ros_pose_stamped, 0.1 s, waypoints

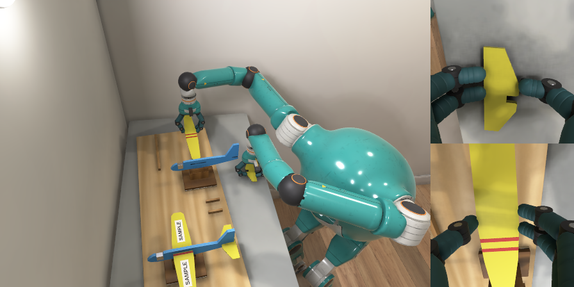R 354 -563 123, 0 3 -100, -93 36 1, 44, tips 0 -36 146, 12 25 147, -12 26 147. L 228 -288 9, 0 1 -100, 89 -46 0, 33, tips 0 25 129, 12 -24 130, -12 -24 130. Base. Camera 825 348 1022, -39 -60 -70, -84 54 1
right_pose: {position: {x: 0.3542, y: -0.5629, z: 0.1225}, orientation: {x: -0.566, y: 0.824, z: 0.011, w: 0.009}}
right_gripper: {position: 0.0440}
right_thumb: {thumb_x: 0.0000, thumb_y: -0.0359, thumb_z: 0.1457}
right_index: {index_x: 0.0115, index_y: 0.0248, index_z: 0.1467}
right_middle: {middle_x: -0.0115, middle_y: 0.0257, middle_z: 0.1468}
left_pose: {position: {x: 0.2283, y: -0.2884, z: 0.0088}, orientation: {x: -0.855, y: -0.519, z: -0.003, w: 0.004}}
left_gripper: {position: 0.0326}
left_thumb: {thumb_x: 0.0000, thumb_y: 0.0254, thumb_z: 0.1290}
left_index: {index_x: 0.0115, index_y: -0.0242, index_z: 0.1301}
left_middle: {middle_x: -0.0115, middle_y: -0.0244, middle_z: 0.1302}
base: {forward: 0.0000, left: 0.0000, turn_left: 0.000}

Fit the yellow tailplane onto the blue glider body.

right_pose: {position: {x: 0.3542, y: -0.5632, z: 0.1225}, orientation: {x: -0.564, y: 0.825, z: 0.012, w: 0.011}}
right_gripper: {position: 0.0298}
right_thumb: {thumb_x: 0.0000, thumb_y: -0.0335, thumb_z: 0.1456}
right_index: {index_x: 0.0115, index_y: 0.0235, index_z: 0.1465}
right_middle: {middle_x: -0.0115, middle_y: 0.0224, middle_z: 0.1459}
left_pose: {position: {x: 0.2318, y: -0.2826, z: 0.0359}, orientation: {x: -0.853, y: -0.522, z: 0.001, w: 0.002}}
left_gripper: {position: 0.0155}
left_thumb: {thumb_x: 0.0000, thumb_y: 0.0193, thumb_z: 0.1270}
left_index: {index_x: 0.0115, index_y: -0.0203, index_z: 0.1287}
left_middle: {middle_x: -0.0115, middle_y: -0.0202, middle_z: 0.1285}
base: {forward: -0.0002, left: -0.0001, turn_left: 0.000}
